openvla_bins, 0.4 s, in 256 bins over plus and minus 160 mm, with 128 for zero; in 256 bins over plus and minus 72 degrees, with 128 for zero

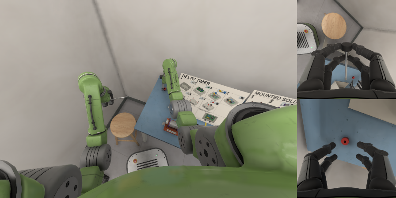R 143 -118 880, 1 42 91, -11 90 -42, 52, tips 18 -34 146, 18 34 147, -18 34 147, -18 -34 147. L -256 4 646, -7 27 96, -20 -95 25, 22, tips 18 19 146, 18 -19 146, -18 -9 147, -18 9 146. Base. Head -13 57. Camera 748, 0 -54 -84

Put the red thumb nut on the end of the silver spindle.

133 130 135 128 129 129 106 128 128 128 128 128 128 128 128 128 128 128 128 128 128 128 128 128 128 14 128 127 128 128 127 129 128 128 128 128 128 128 128 128 128 128 128
